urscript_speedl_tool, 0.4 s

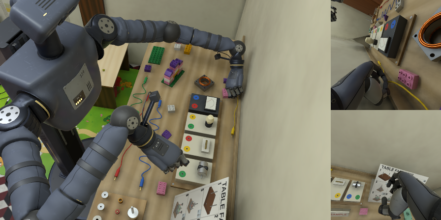R 42 780 388, 10 98 18, 86 0 -51, 17, tips 17 24 106, 17 70 107, 6 44 74, -10 40 66, -22 39 60. L 370 1063 853, 43 87 -26, 52 0 85, 0, tips 17 -40 107, 19 -51 108, 7 -45 63, -10 -43 56, -22 -42 51. Base. Camera 1104, 3 81 59, 100 -4 0

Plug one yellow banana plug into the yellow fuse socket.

speedl(in_tool([0.041, -0.020, 0.037, 0.00, 0.12, -0.02]), a=5) # right
rq_move(208) # right
set_thumb([0.000, 0.000, 0.000]) # right
set_index([0.000, 0.000, 0.000]) # right
set_middle([0.000, 0.000, 0.000]) # right
set_ring([0.000, 0.000, 0.000]) # right
set_little([0.000, 0.000, 0.000]) # right
speedl(in_tool([-0.059, 0.008, -0.112, 0.00, 0.00, 0.00]), a=5) # left
rq_move(253) # left
set_thumb([0.000, 0.000, 0.000]) # left
set_index([0.000, 0.000, 0.000]) # left
set_middle([0.000, 0.000, 0.000]) # left
set_ring([0.000, 0.000, 0.000]) # left
set_little([0.000, 0.000, 0.000]) # left
set_base([0.000, 0.000, 0.000])
